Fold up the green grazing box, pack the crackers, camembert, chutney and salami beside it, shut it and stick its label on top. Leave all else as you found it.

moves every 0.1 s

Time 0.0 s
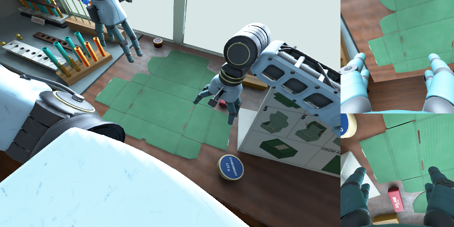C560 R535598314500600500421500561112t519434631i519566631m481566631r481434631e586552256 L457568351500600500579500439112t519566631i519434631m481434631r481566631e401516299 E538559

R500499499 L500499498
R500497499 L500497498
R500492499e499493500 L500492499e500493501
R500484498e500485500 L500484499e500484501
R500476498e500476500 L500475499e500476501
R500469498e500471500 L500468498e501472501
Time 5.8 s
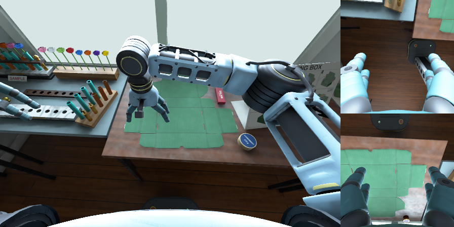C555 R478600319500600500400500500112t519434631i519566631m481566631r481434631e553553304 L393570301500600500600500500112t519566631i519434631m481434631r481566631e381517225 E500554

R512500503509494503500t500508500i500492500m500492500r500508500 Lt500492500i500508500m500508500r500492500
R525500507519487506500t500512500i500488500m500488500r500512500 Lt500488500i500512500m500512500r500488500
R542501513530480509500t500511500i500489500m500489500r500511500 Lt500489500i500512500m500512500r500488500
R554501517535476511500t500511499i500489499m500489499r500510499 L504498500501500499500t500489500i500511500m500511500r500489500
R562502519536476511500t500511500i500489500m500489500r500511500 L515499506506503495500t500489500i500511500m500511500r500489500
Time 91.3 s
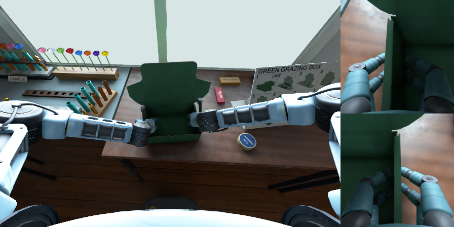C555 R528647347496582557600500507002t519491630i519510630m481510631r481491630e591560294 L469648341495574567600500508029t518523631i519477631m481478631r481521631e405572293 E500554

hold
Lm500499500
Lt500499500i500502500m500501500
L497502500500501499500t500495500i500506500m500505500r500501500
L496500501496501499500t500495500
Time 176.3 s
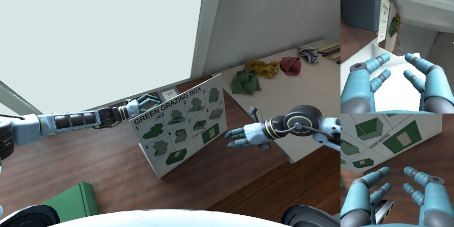C555 R557624305456589514589541517024t519480631i519520631m481520631r481480631e625555237 L481624351591510539501403523026t518521631i519479631m481479631r481521631e392572282 E500554

L520547511
L527539514
L536526517
L542514519
L541505519
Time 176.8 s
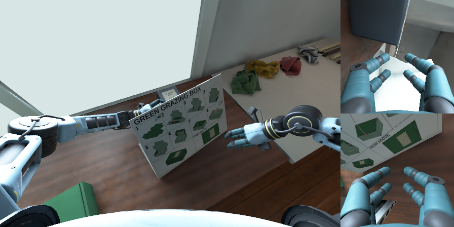C555 R557624305456589514589541517024t519480631i519520631m481520631r481480631e625555237 L495639358592510538501403523026t518521631i519479631m481479631r481521631e408583289 E500554

L535501516
L527500513
L519499509
L511499505
hold
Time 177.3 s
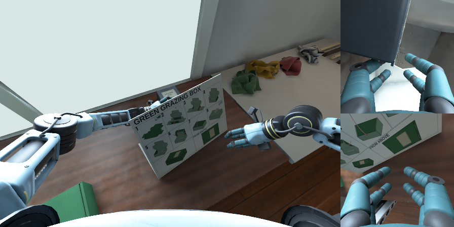C555 R557624305456589514589541517024t519480631i519520631m481520631r481480631e625555237 L504640362592511539502403524026t518521631i519479631m481479631r481521631e419586292 E500554

hold
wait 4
L498499499
L497499499
hold
hold
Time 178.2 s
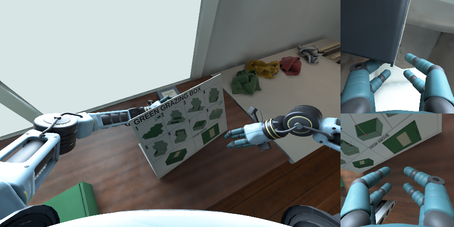C555 R557624305456589514589541517024t519480631i519520631m481520631r481480631e625555237 L504640363591511539502403524026t518521631i519479631m481479631r481521631e419586292 E500554

hold
Lt500496500i500505500m500506500r500496500
hold
Lt500496500i500505500m500506500
Lt500496500i500505500m500506500r500496500
Lt500496500i500505500m500506500r500496500
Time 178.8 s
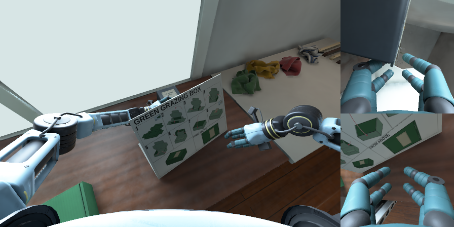C555 R557624305456589514589541517024t519480631i519520631m481520631r481480631e625555237 L504640363591511539502403524017t518517631i519484631m481485631r481517631e419585292 E500554

Lt500496500i500505500m500506500
Lt500496501i500505500m500506500r500496501
Lt500496501i500505500m500506500r500496501
Lt500495500i500505500m500505500r500496500
Lt500494500i500505500r500494500
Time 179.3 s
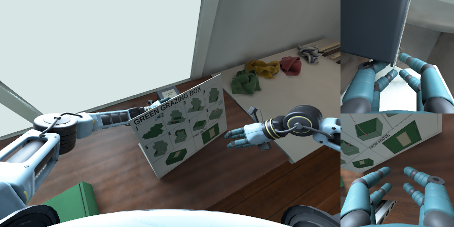C555 R557624305456589514589541517024t519480631i519520631m481520631r481480631e625555237 L504640363591511539502403524002t518510632i519492631m481494631r481511631e419585292 E500554

Lt500494500i500504500r500494500
L499496499499500499500t500499500
L499493499497500497500t500496498i500507497m500507497r500494497
L498486501492501495500t500489494i500517491m500518491r500484492
L497480504488501494500t500482490i500526484m500527483r500476484
